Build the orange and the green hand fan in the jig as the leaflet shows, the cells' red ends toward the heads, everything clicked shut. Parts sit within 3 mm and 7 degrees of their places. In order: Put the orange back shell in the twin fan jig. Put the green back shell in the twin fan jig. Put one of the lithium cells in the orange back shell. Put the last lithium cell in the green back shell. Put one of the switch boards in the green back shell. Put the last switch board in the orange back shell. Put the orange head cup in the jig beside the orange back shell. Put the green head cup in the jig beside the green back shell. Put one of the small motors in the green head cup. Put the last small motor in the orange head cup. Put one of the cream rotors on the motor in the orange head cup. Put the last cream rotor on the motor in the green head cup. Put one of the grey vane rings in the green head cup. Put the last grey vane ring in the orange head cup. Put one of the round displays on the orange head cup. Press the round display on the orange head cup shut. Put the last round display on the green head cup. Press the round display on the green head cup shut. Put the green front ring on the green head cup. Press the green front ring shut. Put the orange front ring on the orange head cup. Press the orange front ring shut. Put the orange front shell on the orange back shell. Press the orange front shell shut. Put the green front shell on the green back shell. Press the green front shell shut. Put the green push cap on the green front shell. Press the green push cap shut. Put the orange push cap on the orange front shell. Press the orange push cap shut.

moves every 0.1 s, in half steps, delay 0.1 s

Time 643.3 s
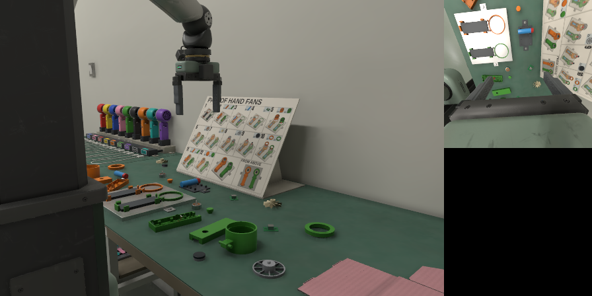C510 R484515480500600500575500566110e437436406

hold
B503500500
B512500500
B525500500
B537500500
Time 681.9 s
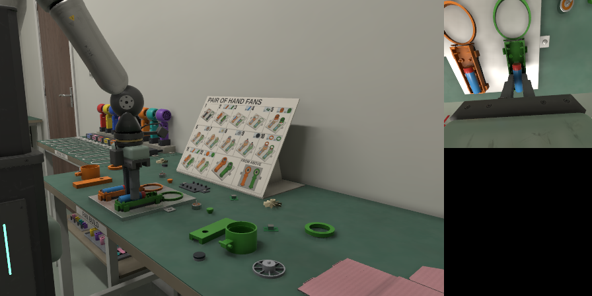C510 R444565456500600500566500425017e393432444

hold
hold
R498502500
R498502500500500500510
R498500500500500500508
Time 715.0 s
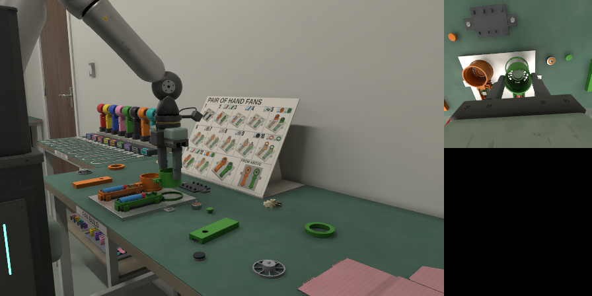C510 R465557474500600500566500425056e401437455

R500508500
hold
R500500500
hold
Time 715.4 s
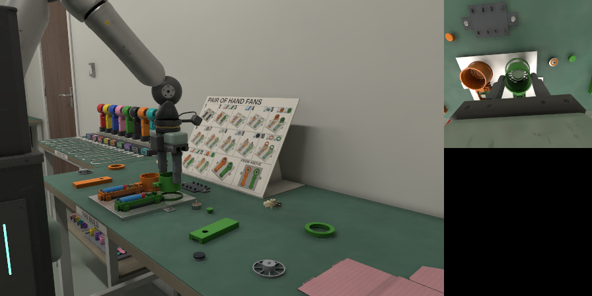C510 R465559474500600500566500425056e402438456

hold
R500506500500502500500
R498512500
R498516500500502500500
R500518500
R500516500
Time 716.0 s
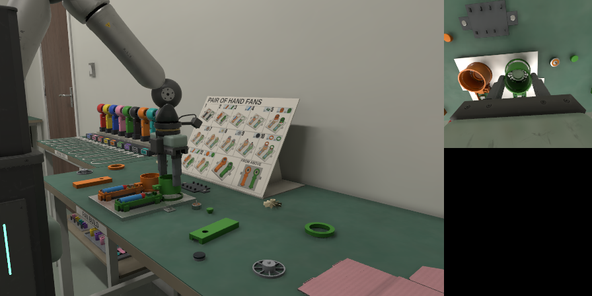C510 R464562474500600500565500424056e403439457

R500512500
R500508500
R500508500
R500506500
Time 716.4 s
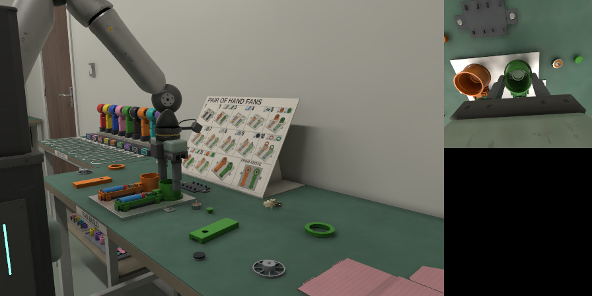C510 R464564474500600500565500424056e405440459

hold
hold
R500502500500500500516
hold
hold
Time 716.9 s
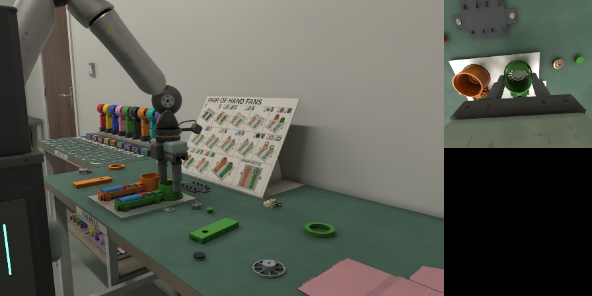C510 R464565474500600500565500424064e405440459

hold
R500490500
R502476500
R508458494
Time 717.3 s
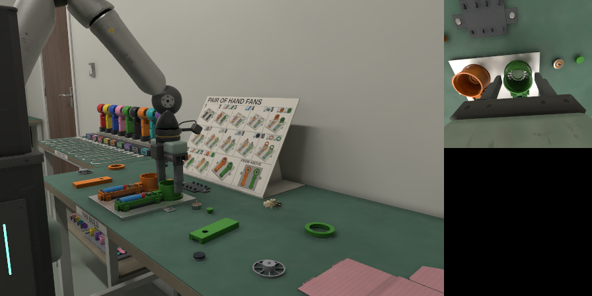C510 R464565474500600500565500424072e405440459

R519440485
R540448466
R573474440e535506482
R581512434500500500467
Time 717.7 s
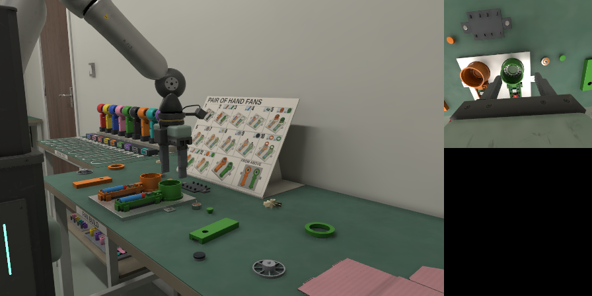C510 R469554470500600500565500424072e402437454

R561544447
R535554470
R515544487
R504526498
